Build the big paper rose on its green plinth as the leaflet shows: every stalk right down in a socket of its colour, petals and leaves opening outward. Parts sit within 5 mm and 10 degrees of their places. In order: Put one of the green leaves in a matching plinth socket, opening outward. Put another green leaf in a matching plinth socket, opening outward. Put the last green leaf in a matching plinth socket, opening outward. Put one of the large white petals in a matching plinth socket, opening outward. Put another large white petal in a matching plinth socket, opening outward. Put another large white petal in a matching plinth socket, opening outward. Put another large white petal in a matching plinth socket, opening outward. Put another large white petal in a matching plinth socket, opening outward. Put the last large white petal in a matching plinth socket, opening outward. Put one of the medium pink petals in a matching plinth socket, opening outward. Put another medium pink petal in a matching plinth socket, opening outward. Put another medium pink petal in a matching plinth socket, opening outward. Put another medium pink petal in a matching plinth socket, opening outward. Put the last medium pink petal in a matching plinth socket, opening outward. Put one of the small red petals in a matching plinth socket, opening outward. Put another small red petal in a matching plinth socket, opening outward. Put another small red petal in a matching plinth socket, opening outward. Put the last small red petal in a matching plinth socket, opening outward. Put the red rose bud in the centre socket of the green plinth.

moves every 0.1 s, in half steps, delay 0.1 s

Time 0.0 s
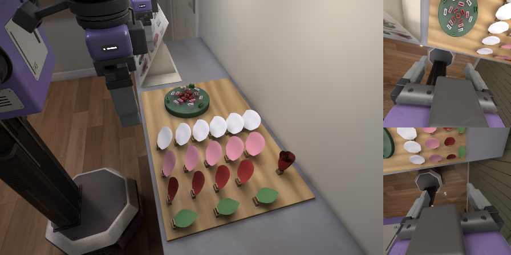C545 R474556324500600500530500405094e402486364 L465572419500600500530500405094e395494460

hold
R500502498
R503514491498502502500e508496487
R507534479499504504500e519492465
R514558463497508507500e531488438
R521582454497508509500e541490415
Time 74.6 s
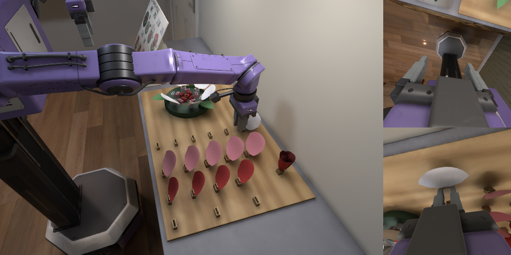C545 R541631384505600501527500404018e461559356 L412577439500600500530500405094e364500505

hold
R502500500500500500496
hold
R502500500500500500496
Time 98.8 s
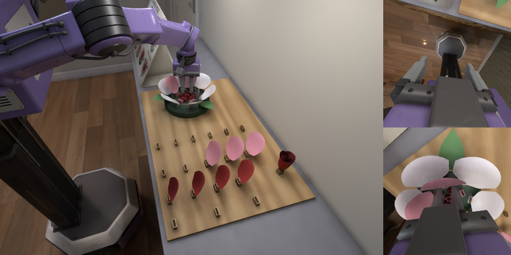C545 R496625429500600504600501495021e459537358 L412577439500600500530500405094e364500505

R500472490500502500500
R502442473500508500500e499464466
R505422453500520500500e496448448
R510422423500532500500e492440424
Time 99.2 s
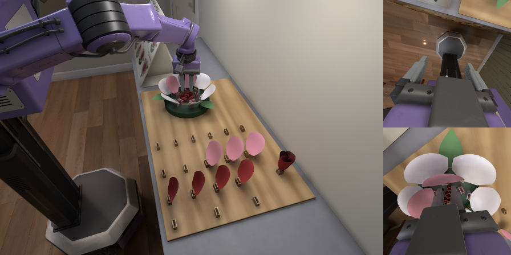C545 R496619426500600504600501493021e458532354 L412577439500600500530500405094e364499505

R513440401500544500500e488442413
R516464384502550500500
R515480378502554500500
R517494374500556500500
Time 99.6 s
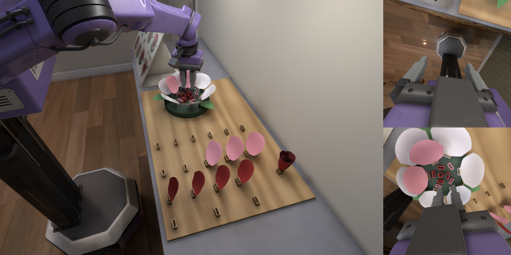C545 R498609410502600505595500468021e456523338 L412577439500600500530500405094e364499505

R515502374500556500500e476476413
R517510374500556500500e476486415
R515514374500556500500e475492417
R517520374500556500500
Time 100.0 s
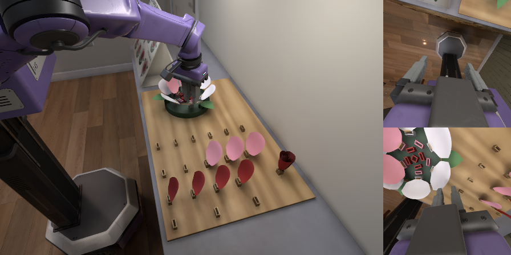C545 R501609388504600505579500439021e452519323 L412577439500600500530500405094e364500505

R515526376500554500500
R515532378500554500500
R514536380500552500500e477508441
R516544384500552498500e481516446
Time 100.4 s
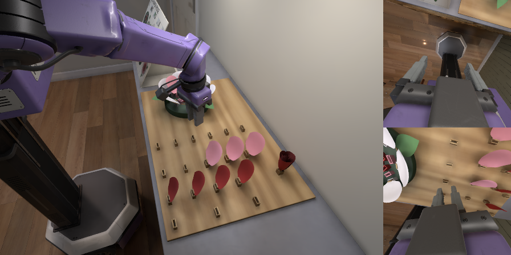C545 R504613367506600504555500416021e447519311 L412577439500600500530500405094e364500505

R513554391500548498500
R511560413500538498500
R507558440500526500500
R503540469498514500500
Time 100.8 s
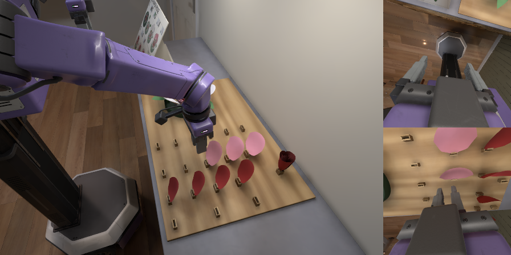C545 R506623349508600503531501405021e446523305 L412577439500600500530500405094e364500505

R502520488
hold
hold
hold
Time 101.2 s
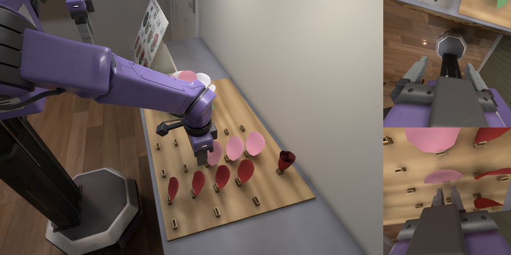C545 R507627346507600502526500404021e447524305 L412577439500600500530500405094e364500505

R504518501
R507532503502500500497
R509534503
R509520503
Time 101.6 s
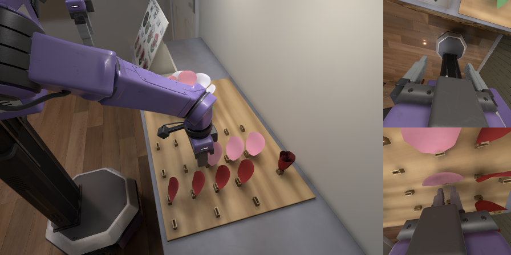C545 R507631346507600502526500404018e448526307 L412577439500600500530500405094e364500505

hold
hold
hold
R502500500500500498496
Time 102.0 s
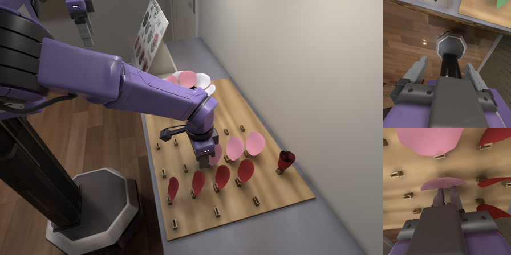C545 R508631347508600503526501404018e449526307 L412577439500600500530500405094e364500505

hold
R502500500500500500496
hold
hold
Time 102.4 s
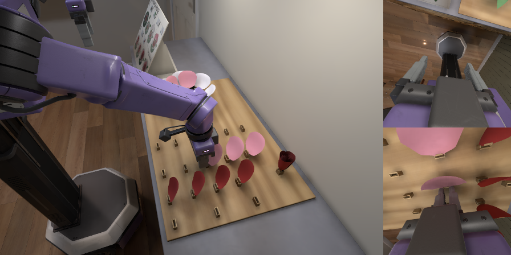C545 R508631347508600503527501404014e449526307 L412577439500600500530500405094e364500505

hold
R502490500499500496497
R500478500501500492497e485488484
R500460500501500492497
R499446506501502494500
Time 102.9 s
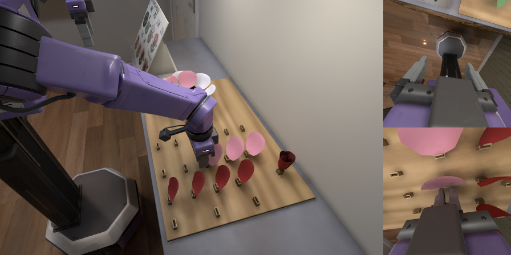C545 R508630347510599503526500404014e447525305 L412577439500600500530500405094e364500505

R493440535500518498500
R491440570500536500497
R488444601500550500497e509446582
R487448613500556500497
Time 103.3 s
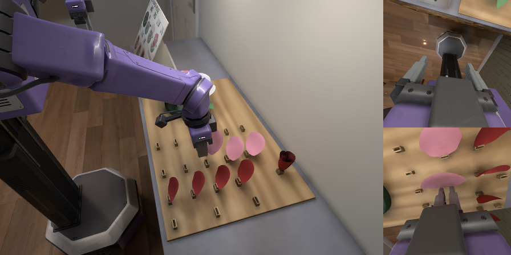C545 R507620353512599502514500401013e446516312 L412577439500600500530500405094e364499505

R486452616500558500497
R485454614502558500497
R485458614502558500497e497466608
R484462616502560500497e495476608
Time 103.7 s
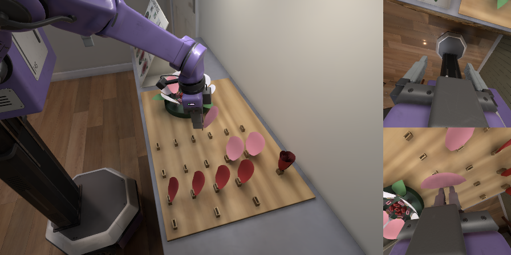C545 R505611373512599497480500402013e446509331 L412577439500600500530500405094e364499505

R484468620500560500497e493486610
R484474620500562500497e491494613
R485482622500560498497e490506615
R484494620500562498497e489518613
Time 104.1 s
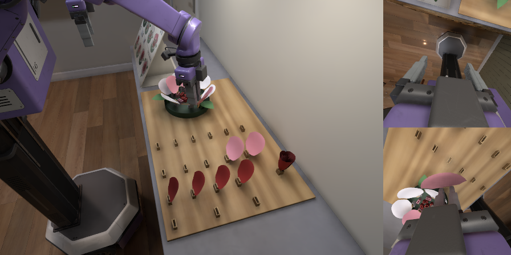C545 R502606394511599493446500416013e445507350 L412577439500600500530500405094e364499505

R484516616500558498497
R486540603500554500506
R490560577500538500500
R495566545502522498500
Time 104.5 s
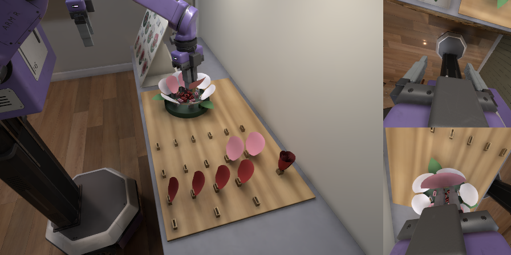C545 R499609414508599489420500439013e444515369 L412577439500600500530500405094e364500505

R499548516502510498500
R500524502
hold
hold
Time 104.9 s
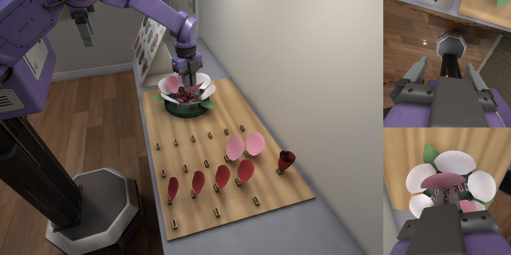C545 R499617417508599489416501445013e445518372 L412577439500600500530500405094e364500505

hold
R500514500496498499500
R500528498492498499500
R500538498492498499500
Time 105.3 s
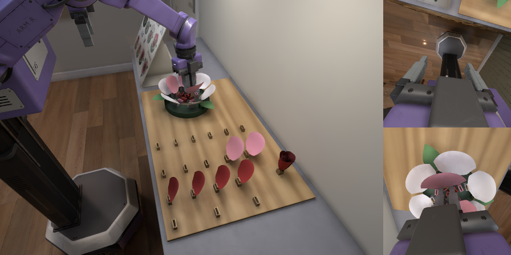C545 R499618417508599488417500445013e445519373 L412577439500600500530500405094e364500505

R502536498498500500500
R500530500511500508500
R500524500523500515500e535516454
R500516500523500515500
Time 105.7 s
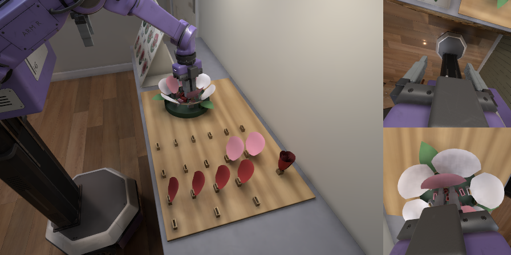C545 R499624417506599488417499444013e448523372 L412577440500600500530500405094e364500505

hold
hold
hold
hold
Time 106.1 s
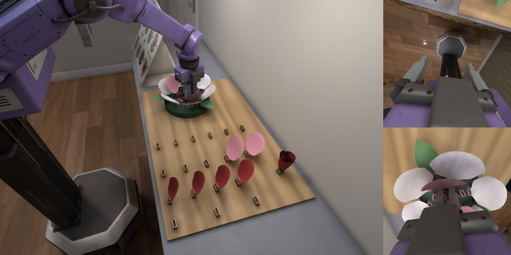C545 R499624417502600497417499444013e450524368 L411577439500600500530500405094e364499505

R500502498
R500500498500500502510
R500500498500500502508
hold
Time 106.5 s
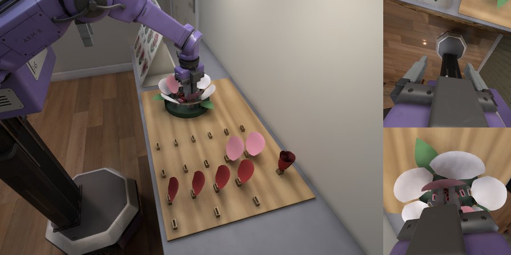C545 R499625417501600496417499444023e450523368 L412577439500600500530500405094e364499505

hold
R498496500
R499486504
R497470505
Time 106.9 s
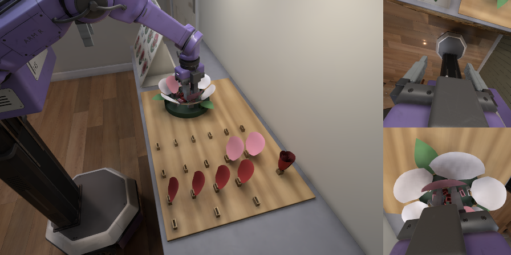C545 R499624417501600497417499444021e450523368 L412577439500600500530500405094e364499505

R500434498500496500500
R503404483500490500500
R517398451500474498500
R526420419500458498500e498454421
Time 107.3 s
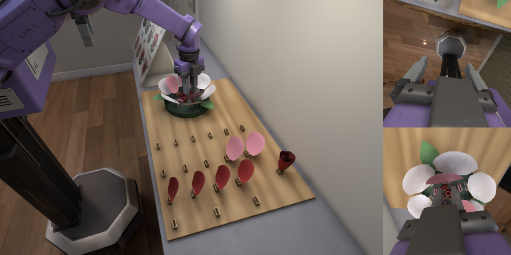C545 R499613416501600497419499442021e448515364 L412577440500600500530500405094e364499505

R538454391498442498500e509474403
R544484378498436498500e516492396
R547508373498434498500e518506398
R547520375498434498500e518514398
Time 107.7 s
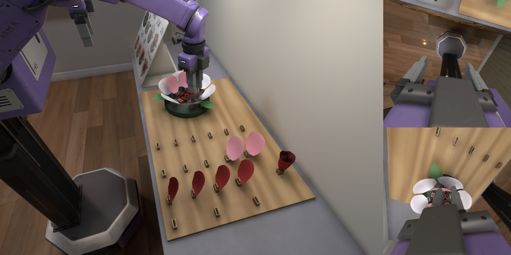C545 R505605398504600497442500418021e449512346 L412577439500600500530500405094e364500505

R544530378500434498500e517524400
R542538378500434498500e515532402
R542546378500436498500e512542407
R542550382500438498500e508548412
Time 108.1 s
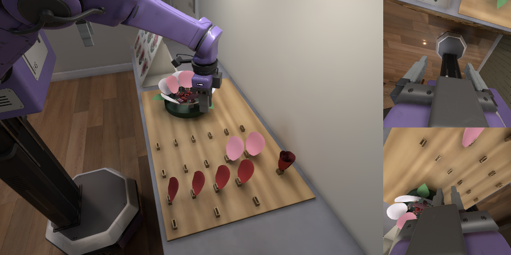C545 R513610377506600499479500402021e452517329 L412577439500600500530500405094e364500505

R541556384499440496500e507556418
R538560393499442496500e507560426
R530562410499452496500
R522558434500464498500
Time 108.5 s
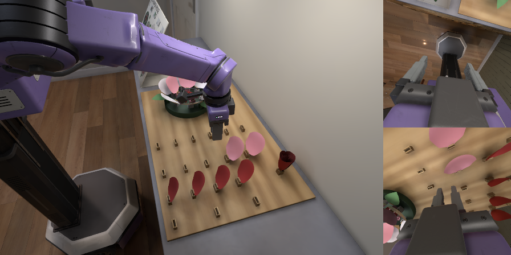C545 R520620357507600501515500401021e453527315 L412577439500600500530500405094e364500505

R513540464
R506520485
hold
hold
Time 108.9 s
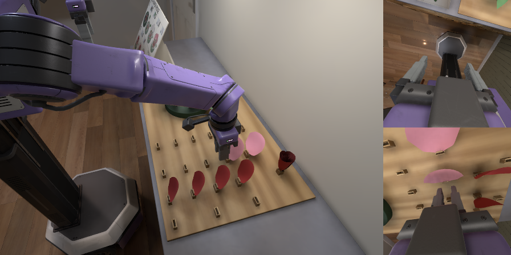C545 R523627351508600502526500404021e454531313 L412577439500600500530500405094e364500505

hold
R504518499500498500500
R506534501500498500497
R509534503
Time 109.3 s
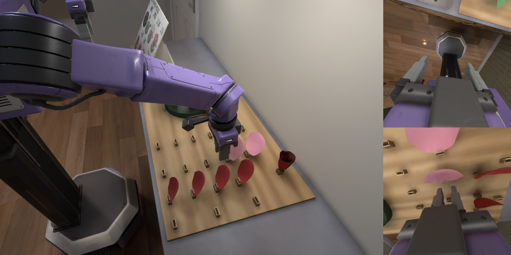C545 R523628350508600502527500404021e455532314 L412577439500600500530500405094e364500505

R509520505
R507506503
hold
hold
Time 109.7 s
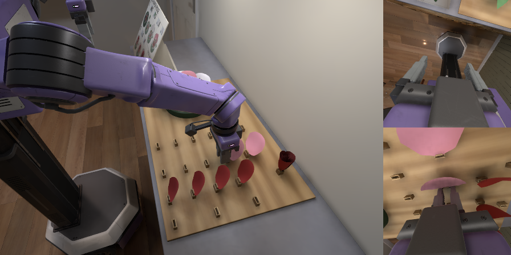C545 R524632351508600502527500404018e456534316 L412577439500600500530500405094e364500505

R502500500500500500496
hold
R502500500500500500496
hold
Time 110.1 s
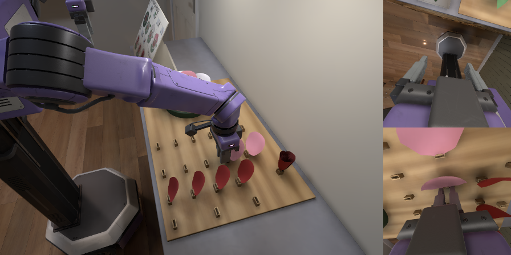C545 R524631351507600502527500404014e456534316 L411577439500600500530500405094e364500505

R502500500500500500496
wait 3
R500490500501500496500
R500478500501500492500
R500458500
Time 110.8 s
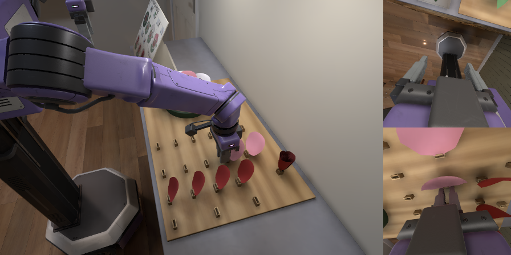C545 R524631351508600502527500404013e455533315 L412577439500600500530500405094e364500505

R497444507
R487432534e486466500
R477426570500500500500
R469426600
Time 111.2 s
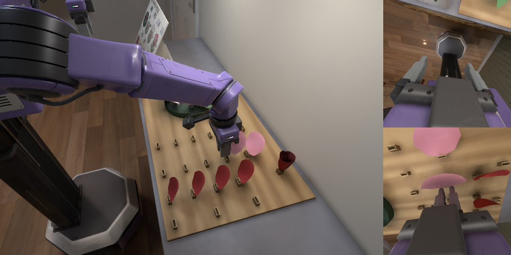C545 R523621354511599503527500404013e453527315 L412577439500600500530500405094e364500505

R465432615500500500500
R462438619e499460557
R463444623502500500500
R463450623
